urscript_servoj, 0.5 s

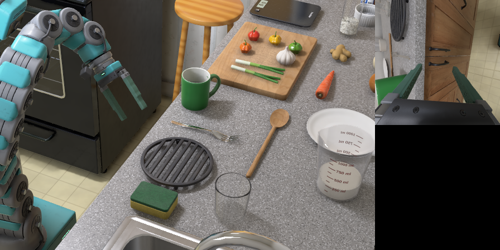R joints -99 -4 9 22 -64 39 -3, 327 245 898, 68 -18 -71, -72 3 -69, 80. Torso joints 208. Camera 997 -983 1947, -30 73 -62, 91 40 4
servoj([-1.7345, -0.0751, 0.1532, 0.3817, -1.1190, 0.6814, -0.0576])
rq_move(0)
set_torso([0.208])

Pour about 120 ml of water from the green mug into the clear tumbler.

servoj([-1.8684, -0.0986, 0.1702, 0.4085, -1.3367, 0.6847, -0.5200])
